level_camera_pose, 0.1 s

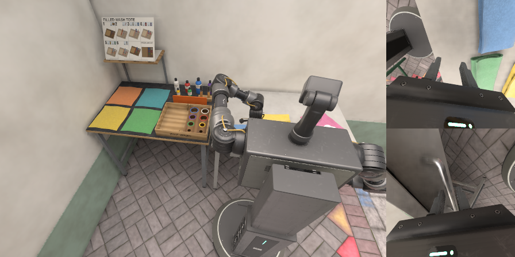R 556 1154 686, -17 75 64, -13 63 -77, 28. L 356 1000 805, 11 99 -7, 53 0 85, 46. Base. Camera 1855, -4 74 67, 100 6 0
R639788421483575564487563423028 L589750451511599493553500585046 B500500500

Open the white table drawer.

R639789422483575564487563423028
